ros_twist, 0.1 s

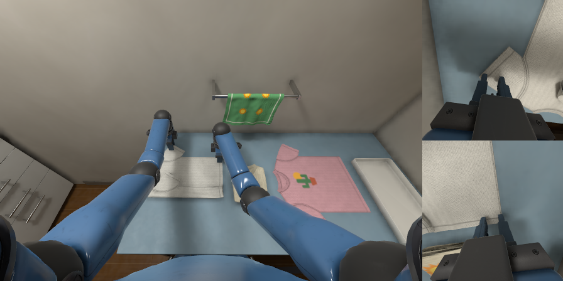R 587 -45 29, 0 0 -100, 100 0 0, 26. L 668 227 30, 0 0 -100, -100 0 0, 25. Base. Head 0 52. Camera 106 0 791, 62 0 -78, 0 -100 0

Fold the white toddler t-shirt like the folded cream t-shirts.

right_twist: {linear: {x: -0.003, y: -0.004, z: -0.040}, angular: {x: 0.00, y: 0.00, z: 0.00}}
right_gripper: {position: 0.026}
left_twist: {linear: {x: 0.004, y: -0.008, z: -0.043}, angular: {x: 0.00, y: 0.00, z: 0.00}}
left_gripper: {position: 0.025}
cmd_vel: {linear: {x: 0.000, y: 0.000}, angular: {z: 0.00}}
head: {pan: 0.00, tilt: 0.00}
